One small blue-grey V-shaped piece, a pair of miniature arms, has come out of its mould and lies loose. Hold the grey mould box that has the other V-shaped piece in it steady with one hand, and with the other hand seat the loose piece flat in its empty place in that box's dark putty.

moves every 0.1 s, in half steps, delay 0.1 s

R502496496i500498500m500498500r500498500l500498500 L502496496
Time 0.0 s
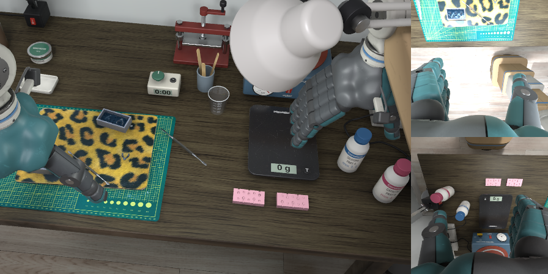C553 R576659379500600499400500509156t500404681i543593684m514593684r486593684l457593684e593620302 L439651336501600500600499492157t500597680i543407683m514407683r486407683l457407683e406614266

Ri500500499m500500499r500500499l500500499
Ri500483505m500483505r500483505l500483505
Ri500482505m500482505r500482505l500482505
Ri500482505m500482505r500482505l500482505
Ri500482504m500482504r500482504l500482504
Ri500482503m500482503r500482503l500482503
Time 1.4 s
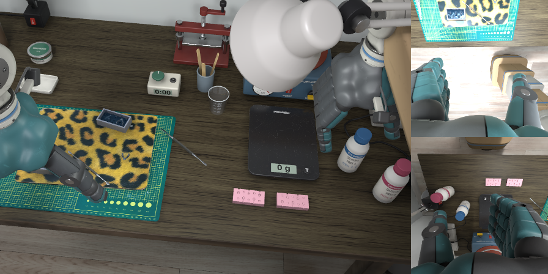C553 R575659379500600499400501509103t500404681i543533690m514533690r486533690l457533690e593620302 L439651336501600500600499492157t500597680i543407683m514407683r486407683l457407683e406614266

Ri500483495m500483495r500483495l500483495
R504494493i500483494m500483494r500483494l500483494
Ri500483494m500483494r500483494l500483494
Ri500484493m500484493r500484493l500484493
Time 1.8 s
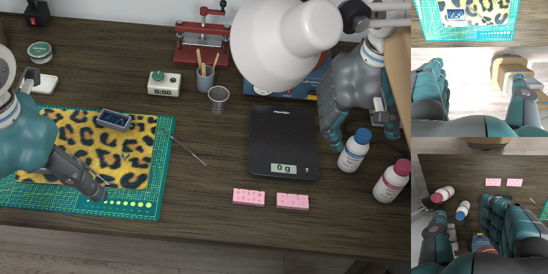C553 R576659378500600500400501509083t500404681i543512685m514512685r486512685l457512685e593621302 L439651336501600500600499492157t500597680i543407683m514407683r486407683l457407683e406614266

Ri500484492m500484492r500484492l500484492
Ri500485491m500485491r500485491l500485491
R502498496i500486491m500486491r500486491l500486491 L501496498t500498500i500502500m500502500r500502500l500502500
R494514490503496508500i500489492m500489492r500489492l500489492 L502500514505506498500t500493500i500507500m500507500r500507500l500507500
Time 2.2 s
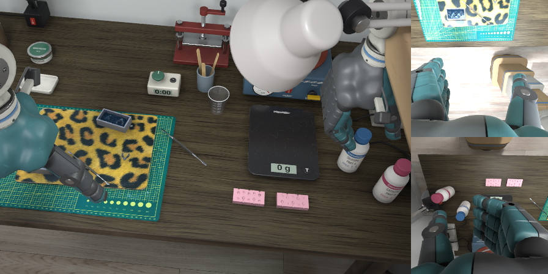C553 R576659378500600500400501509063t500404681i543493676m514493676r486493676l457493676e593621302 L439651336501600500600499492157t500597680i543407683m514407683r486407683l457407683e406614266

R482534482505492516500i500492493m500492493r500492493l500492493 L503504535511514496500t500488500i500512500m500512500r500512500l500512500
R472550470506488523500i500494494m500494494r500494494l500494494 L502510557515520496500t500489500i500512500m500512500r500512500l500512500
R468554461507486530500i500496495m500496495r500496495l500496495 L502514571520524496500t500490500i500511500m500511500r500511500l500511500
R464552455508484533500i500496495m500496495r500496495l500496495 L502516577521528497500t500490500i500511500m500511500r500511500l500511500
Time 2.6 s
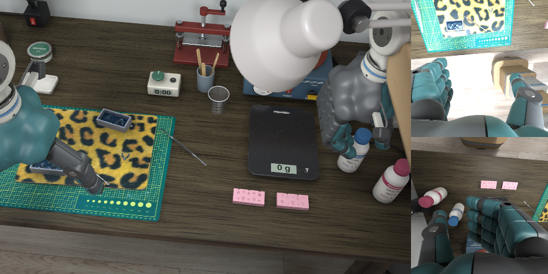C553 R572666375490600502401490503052t500404681i543482667m514482667r486482667l457482667e594628297 L439652344503600506598498482144t500587681i543418684m514418684r486418684l457418684e408617268

R464546451508484533500i500497495m500497495r500497495l500497495 L502514577522530500500t500490500i500511500m500511500r500511500l500511500
R463540445511486532500i500497495m500497495r500497495l500497495 L501516574522530505500t500490499i500511500m500511500r500511500l500511500
R464534442512488533500i500498495m500498495r500498495l500498495 L501518574521530506500t500491499i500511500m500511500r500511500l500511500
R468524444512486533500i500498495m500498495r500498495l500498495 L500518572521530508500t500491499i500511500m500511500r500511500l500511500
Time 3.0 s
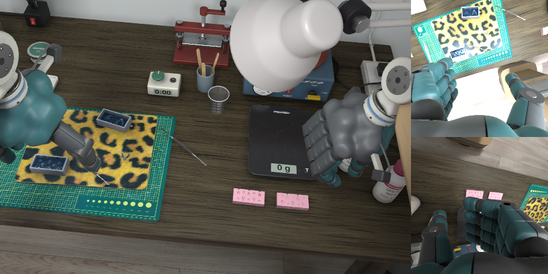C553 R563677365467594506406467491048t500404681i543478661m514478661r486478661l457478661e596643283 L439656361507598519592501461120t500576681i543430684m514430684r486430684l457430684e414622273

R474516449512486533500i500498495m500498495r500498495l500498495 L500518567520530510500t500490500i500511500m500511500r500511500l500511500
R483508462516484530500i500498495m500498495r500498495l500498495 L501520565521530513500t500489500i500511500m500511500r500511500l500511500
R491500478518482527500i500498494m500498494r500498494l500498494 L502520564520530514500t500489500i500511500m500511500r500511500l500511500
R496492489521480524500i500498494m500498494r500498494l500498494 L503520560517530515500t500489500i500511500m500511500r500511500l500511500
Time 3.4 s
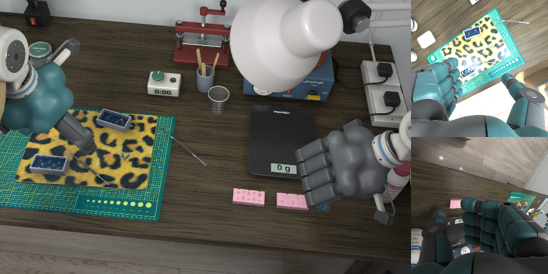C553 R557681355445583511418448476045t500404681i543475655m514475655r486475655l457475655e599654269 L438661377507595530580513441097t500566681i543443684m514443684r486443684l457443684e422626279

R503488495522482522500i500498494m500498494r500498494l500498494 L503522555514530516500t500489500i500512500m500512500r500512500l500512500
R504486496524482523500i500498494m500498494r500498494l500498494 L505522552514530516500t500489500i500510500m500510500r500510500l500510500
R507482495524484523500i500498494m500498494r500498494l500498494 L507520548513528518500t500488500i500505500m500505500r500505500l500505500
R509478496525486522500i500498494m500498494r500498494l500498494 L507522544512528520500t500488500i500503500m500503500r500503500l500503500
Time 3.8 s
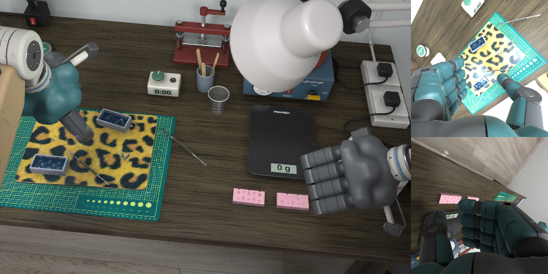C553 R556679354430570515432441456043t500404681i543473648m514473648r486473648l457473648e606656264 L439667390505592538562527427073t500555681i543456684m514456684r486456684l457456684e429629285

R512476495527488522500i500499494m500499494r500499494l500499494 L508522542512530522500t500495499i500504499m500504499r500504499l500504499
R513474496529490523500i500499494m500499494r500499494l500499494 L510522538512530522500t500499500i500502500m500502500r500502500l500502500
R516472495529490523500i500499494m500499494r500499494l500499494 L514520539510528521500t500497500
R521472493527492522500i500499494m500499494r500499494l500499494 L514520534507528521500t500490498i500503499m500503499r500503499l500503499
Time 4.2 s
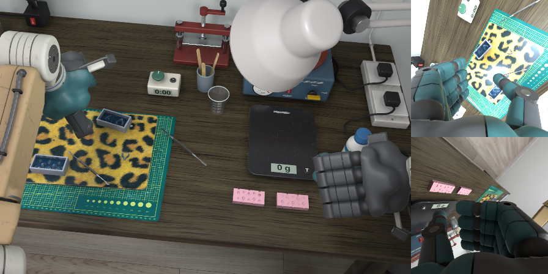C553 R558674353418554520447442439041t500404681i543471641m514471641r486471641l457471641e613658259 L440672400501589545540541418061t500547680i543460683m514460683r486460683l457460683e436631289

R525476490526496520500i500499494m500499494r500499494l500499494 L515520532507528521500t500499500i500499500m500499500r500499500l500499500
R518484491518498513500i500499494m500499494r500499494l500499494 L519520530507528521500t500499500i500499500m500499500r500499500l500499500
R507492495i500500494m500500494r500500494l500500494 L520522528506528523500
R501496498i500500494m500500494r500500494l500500494 L520520528506530523500
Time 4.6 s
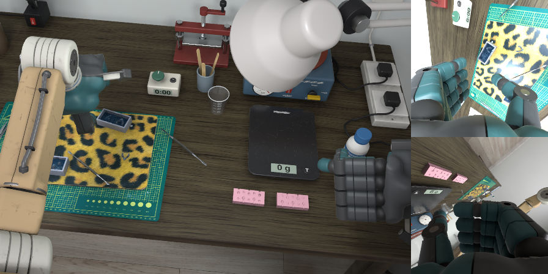C553 R562669352411538524457447427040t500404681i543470634m514470634r486470634l457470634e620659254 L443678408497587549515548414057t500543680i543460683m514460683r486460683l457460683e443632293

Ri500500494m500500494r500500494l500500494 L520520526504530522500
Ri500500494m500500494r500500494l500500494 L522518522503528524500
Ri500500494m500500494r500500494l500500494 L527514522504528522500
Ri500500494m500500494r500500494l500500494 L528510521504526520500
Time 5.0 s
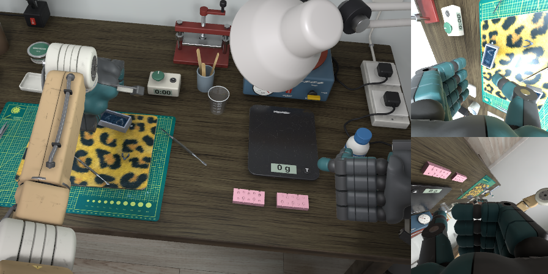C553 R562669352411537524458447426040t500404681i543470627m514470627r486470627l457470627e620659254 L447683415494585552487551415058t500544680i543460684m514460684r486460684l457460684e450633297

Ri500501494m500501494r500501494l500501494 L527506518504522518500
Ri500501495m500501495r500501495l500501495 L519500512504514513500
hold
hold
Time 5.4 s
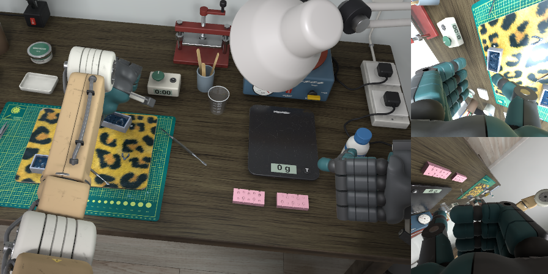C553 R562669352411537524458447426041t500404681i543470620m514470620r486470620l457470620e620659254 L452685419491583555467550420058t500544680i543460684m514460684r486460684l457460684e456633299

hold
L502496496
hold
L504494497
R502496496e501502512 Le505496512
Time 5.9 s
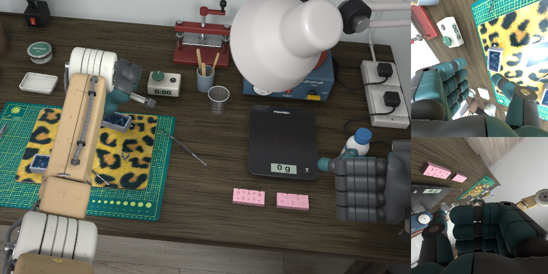C553 R562669352411537524458447426041t500404681i543471618m514471618r486471618l457471618e620659254 L452685420491583555467550420058t500544680i543460684m514460684r486460684l457460684e456633299

Re503506513 L502494496e504500511
Re503510513 Le503504513
Re504510515 Le503504513
R501496498e504512515 Le503506513
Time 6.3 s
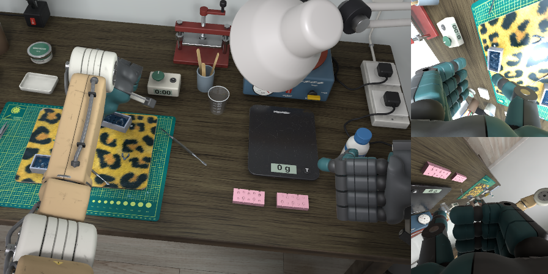C553 R562669352411538524458447426041t500404681i543471618m514471618r486471618l457471618e620660254 L452685419491583555467550420058t500544680i543460684m514460684r486460684l457460684e455635299

Re505516516 Le501508512
Re506518514 Le500512513
Re508520515 Le500514513
Re507522517 L501492498e500514513
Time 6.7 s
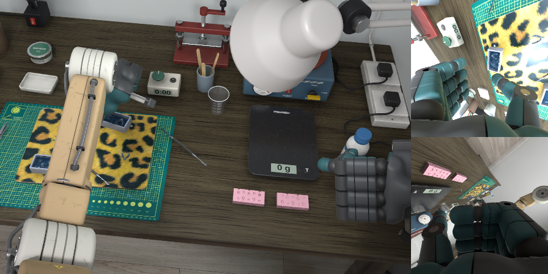C553 R562669352411538524458447427041t500404681i543471618m514471618r486471618l457471618e621664255 L452685419491583555467550420058t500544680i543460684m514460684r486460684l457460684e454639299

Re509524518 Le499516515
Re509524518 Le499518515
Re510526521 Le499520515
Re512526522 Le498520517
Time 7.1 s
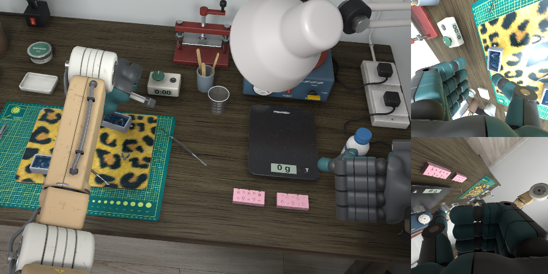C553 R562669352411538524458447427041t500404681i543471618m514471618r486471618l457471618e623670257 L452685419491583556467550420058t500544680i543460684m514460684r486460684l457460684e453644300

R502496496e512528522 Le498522517
Re513528522 L504494497e500522518
Re512528524 Le500522518
Re512528524 Le499520520
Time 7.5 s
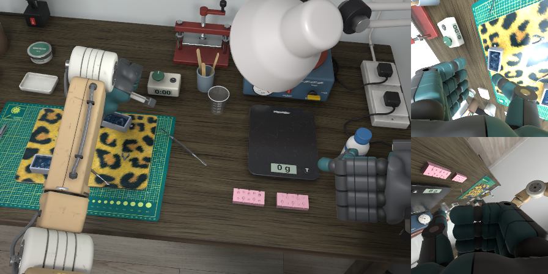C553 R562669352411538525457447427041t500404681i543471618m514471618r486471618l457471618e625677260 L452685419491583555467550420058t500544680i543460684m514460684r486460684l457460684e451650302

Re512528524 L501494498e499522520
Re513528527 Le499522520
Re513526527 Le499522520
Re513526527 Le499520520
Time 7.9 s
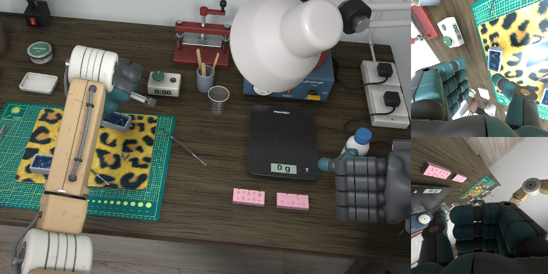C553 R562669352411538524457447427041t500404681i543471618m514471618r486471618l457471618e629684263 L452685419491583556466550420058t500544680i543460684m514460684r486460684l457460684e449657304

Re513526527 Le499520520
Re513524527 Le501520521
Re513524527 Le501518521
Re513522527 Le501520521
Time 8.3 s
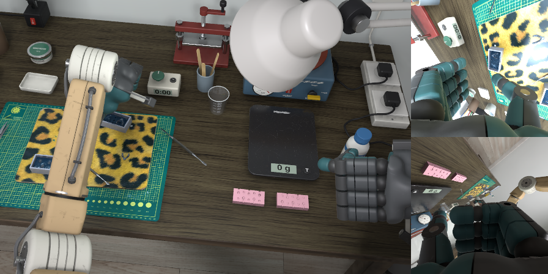C553 R562669352411538524457447427041t500404681i543471618m514471618r486471618l457471618e632690268 L452685419491583556467550420058t500544680i543460684m514460684r486460684l457460684e447662307

Re515522528 Le501520521
Re515522528 L503494499e501518521
Re515522528 Le501518521
Re515520528 Le501518521
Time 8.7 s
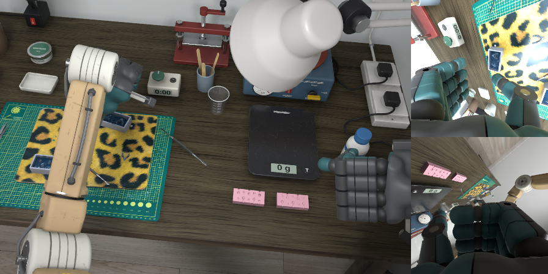C553 R562669352411538525457447427041t500404681i543471618m514471618r486471618l457471618e636695273 L452685419491583556466550420058t500544680i543460684m514460684r486460684l457460684e446668310

Re515520528 Le501518521
Re514520530 Le501518521
Re514520530 Le501520521
Re514518530 Le503518521
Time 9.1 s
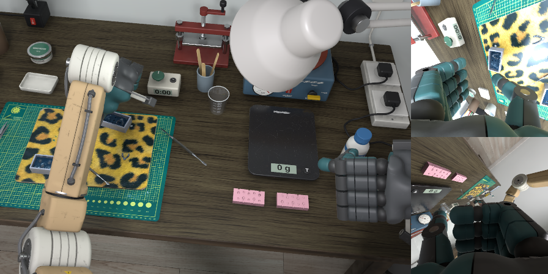C553 R562669352411538525457447427041t500404681i543471618m514471618r486471618l457471618e640699278 L452685419491583555466550420058t500544680i543460684m514460684r486460684l457460684e444672313

Re513518527 Le503518521
Re513518527 Le503518521
Re512518529 Le503518521
R502498496e512516529 Le503518521
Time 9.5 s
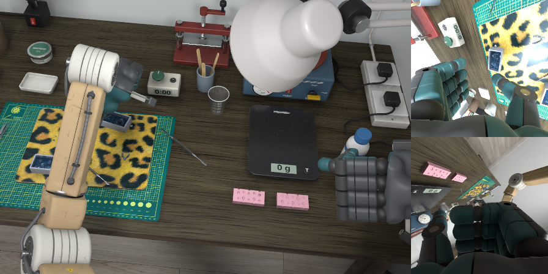C553 R562669352411538525457447427041t500404681i543471618m514471618r486471618l457471618e644703283 L452685419491583555466550420058t500544680i543460684m514460684r486460684l457460684e443677316

Re510514525 L501496498501500498500e504516520
Re507512521 Le504512518
Re504512520 L502496496500500500500e507512517
Re501512516 Le510510516
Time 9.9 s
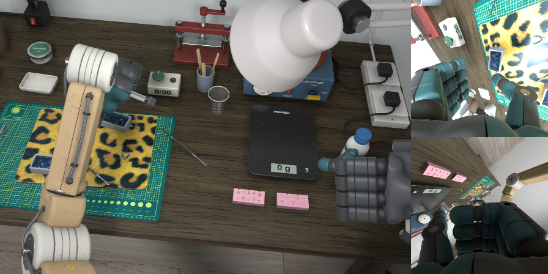C553 R562669352411538525457447427041t500404681i543471618m514471618r486471618l457471618e648705288 L452685419492583556467550420058t500544680i543460684m514460684r486460684l457460684e441680319

R503500499e499512515 Le509510513
Re498510513 Le509508513
R501500498499498502500e498510513 L501500498e510508512
Re496508512 Le510506512
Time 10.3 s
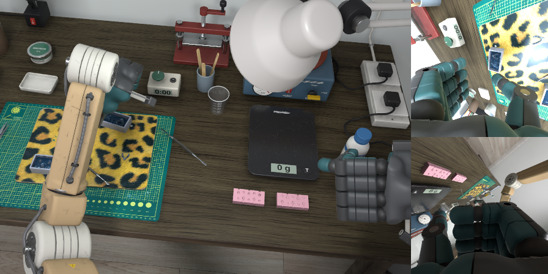C553 R562669352411538525458447426041t500404681i543471618m514471618r486471618l457471618e650706291 L452685419492583556466550420058t500544680i543460684m514460684r486460684l457460684e441682321

hold
hold
R502498496
hold
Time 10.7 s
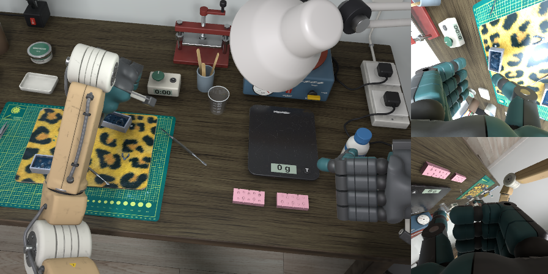C553 R562669352410537524458447426041t500404681i543471618m514471618r486471618l457471618e651707292 L452685419492583555466550420058t500544680i543460684m514460684r486460684l457460684e441683322

hold
hold
hold
L501482498486500497500
L500472500473500495500
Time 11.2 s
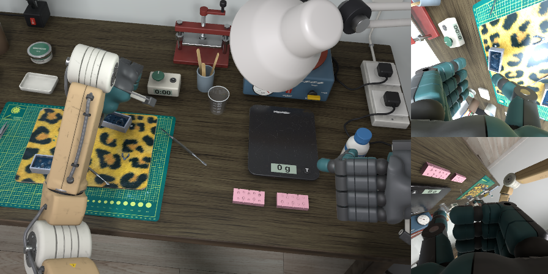C553 R562669352410537524458447426041t500404681i543471618m514471618r486471618l457471618e651707292 L452685419492584554467549419058t500544680i543460684m514460684r486460684l457460684e441683322

L504476502467500495500
L503494499467498495500
L501508498469498495500
L502518496472500497500
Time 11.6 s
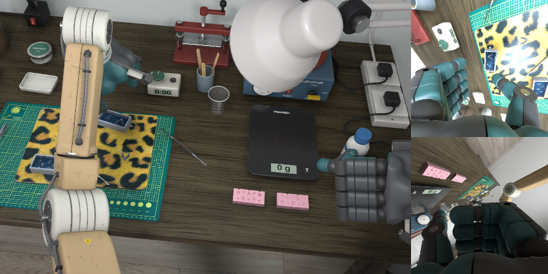C553 R562669352410537524458447426041t500404681i543471618m514471618r486471618l457471618e651707292 L452682420496595532469529410058t500544680i543460684m514460684r486460684l457460684e450668330

L502514496483500498500
hold
hold
L503496495
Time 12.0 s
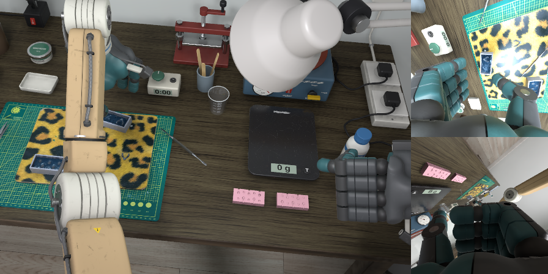C553 R562669352410537524458447426041t500404681i543471618m514471618r486471618l457471618e651707292 L452685420497598521469520407058t500544680i543460684m514460684r486460684l457460684e456660333

hold
L502498496
L500498496501494498500
L500498496502458492500t500497500i500501500m500501500r500501500l500501500
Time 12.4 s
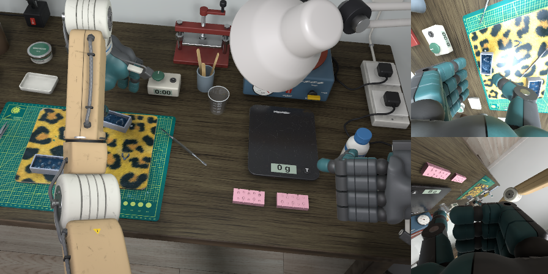C553 R562669352410537524458447426041t500404681i543471618m514471618r486471618l457471618e651707292 L452685420497598522470520407058t500544680i543460684m514460684r486460684l457460684e456661333

L500496496502420483500t500499500
L502496496504404479500t500497500
L502496496505402478500t500499500
L503496495505402478500
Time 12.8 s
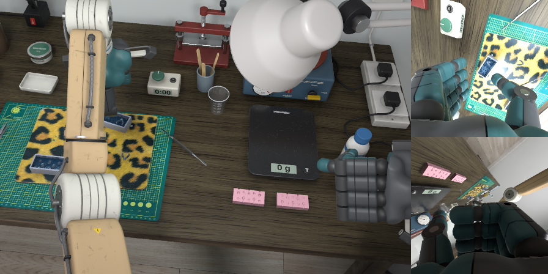C553 R562669352410537524458447426041t500404681i543471618m514471618r486471618l457471618e651707292 L452685420496598522528522407056t500542680i543460684m514460684r486460684l457460684e456661333

L503496495505400478500
L502498496505400478500
L502498496503402477500
L500496496503402477500
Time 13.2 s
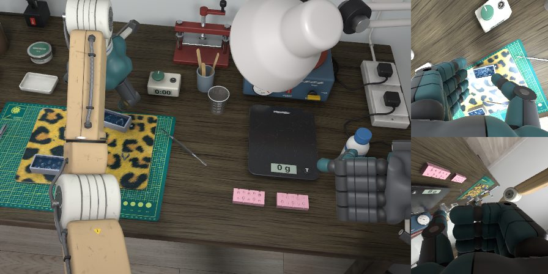C553 R562669352410537524458447426041t500404681i543471618m514471618r486471618l457471618e651707292 L452685420496597522587514453056t500542680i543460684m514460684r486460684l457460684e456661333

L501496494505402478500
L503496495504402479500
L502496496504402479500
L502496496505400478500
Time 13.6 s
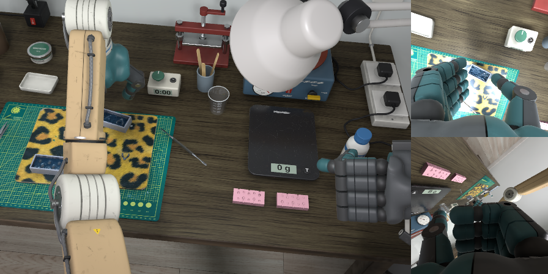C553 R562669352410537524458447426041t500404681i543471618m514471618r486471618l457471618e651707292 L452685420497598522597498525056t500542680i543460684m514460684r486460684l457460684e456661333

L500500496502406479500
L501508494496432485500
L504516493493458492500
L504520493491470495500
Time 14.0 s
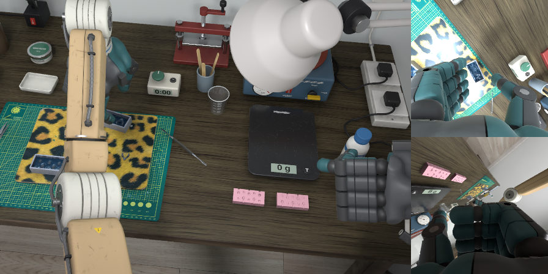C553 R562669352410537524458447426041t500404681i543471618m514471618r486471618l457471618e651707292 L452687420497598519565487575056t500542680i543460684m514460684r486460684l457460684e456660333

L502520492489472495500
L501520489489472495500
L502520487491472495500
L504520488491472495500
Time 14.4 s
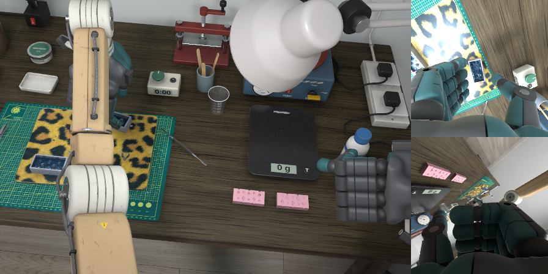C553 R562669352410537524458447426041t500404681i543471618m514471618r486471618l457471618e651707292 L452692419498599511546492588056t500542680i543460684m514460684r486460684l457460684e460656334

L503518490489474495500
L504510488493484496500
hold
hold
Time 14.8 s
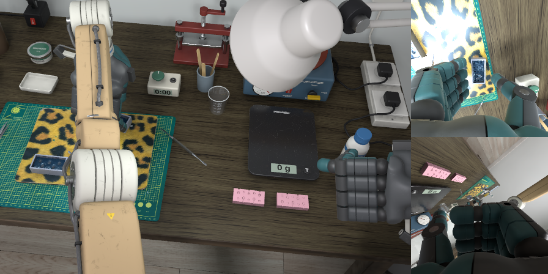C553 R562669352410537524458447426041t500404681i543471618m514471618r486471618l457471618e651707292 L452696419500600504532496595056t500542680i543460684m514460684r486460684l457460684e464646335

hold
hold
hold
L500514487i500501500m500501500r500501500l500501500
L500528487
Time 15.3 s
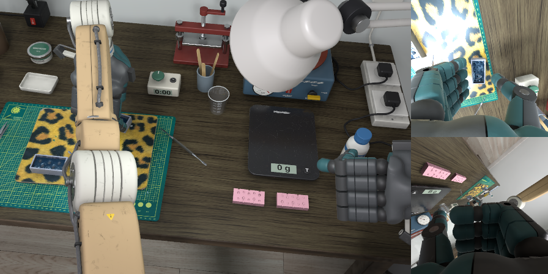C553 R562669352410537524458447426041t500404681i543471618m514471618r486471618l457471618e651707292 L452696419500600504532496595056t500542680i543460684m514460684r486460684l457460684e464647335

L499532488
L501522489i500501500m500501500r500501500l500501500
L501516489502500501500
R502496496 L501514489
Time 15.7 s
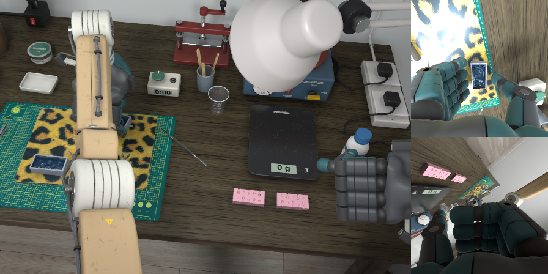C553 R562669352410537524458447426041t500404681i543471618m514471618r486471618l457471618e651707292 L452702419500600504532496595055t500542680i543461684m514461684r486461684l457461684e462654335

hold
hold
hold
hold
